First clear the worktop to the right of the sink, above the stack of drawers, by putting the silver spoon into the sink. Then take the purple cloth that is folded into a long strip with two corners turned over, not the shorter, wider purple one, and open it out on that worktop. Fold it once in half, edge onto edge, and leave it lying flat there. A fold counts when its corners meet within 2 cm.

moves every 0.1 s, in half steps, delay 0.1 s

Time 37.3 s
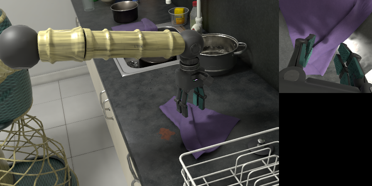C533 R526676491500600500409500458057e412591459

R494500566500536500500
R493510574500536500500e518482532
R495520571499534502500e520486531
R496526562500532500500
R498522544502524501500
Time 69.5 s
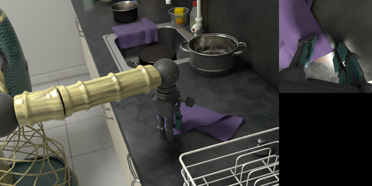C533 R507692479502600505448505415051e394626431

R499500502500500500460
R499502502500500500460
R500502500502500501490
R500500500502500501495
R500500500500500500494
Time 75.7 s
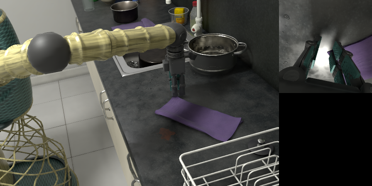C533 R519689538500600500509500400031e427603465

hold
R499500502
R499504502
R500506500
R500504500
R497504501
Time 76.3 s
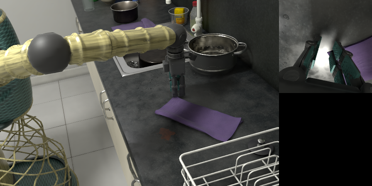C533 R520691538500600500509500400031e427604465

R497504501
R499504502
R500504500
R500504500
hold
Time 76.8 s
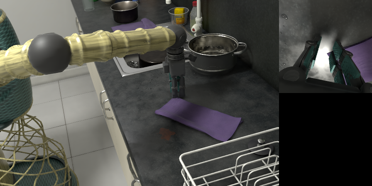C533 R519691538500600500509500400031e427604466

hold
R499484502500500500530
R499462502
R494436504
R486420510499500502500
R467418524e480472497
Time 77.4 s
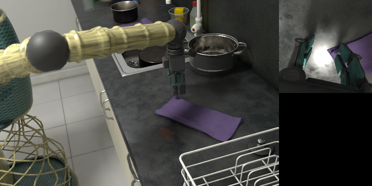C533 R519682538500600500509500400061e425599466

R451428535
R438434539
R437434542
R442440540
R449448534
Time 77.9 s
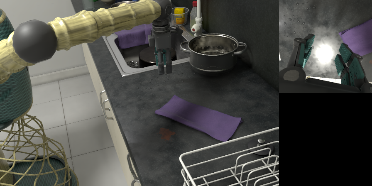C533 R505663548500600500508500400061e418591465

R460462526
R474474518e494494498
R488486508
hold
R499500502
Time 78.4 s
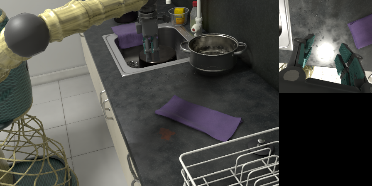C533 R497655553500600500508500400061e416589464

hold
hold
hold
hold
hold
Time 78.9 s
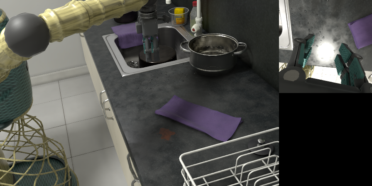C533 R497655553500600500508500400061e416589465

hold
hold
hold
hold
hold
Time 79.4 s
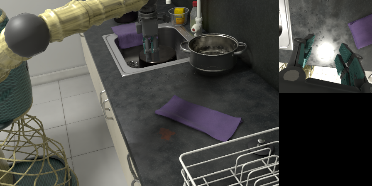C533 R498655553500600500508500400061e416589464

done
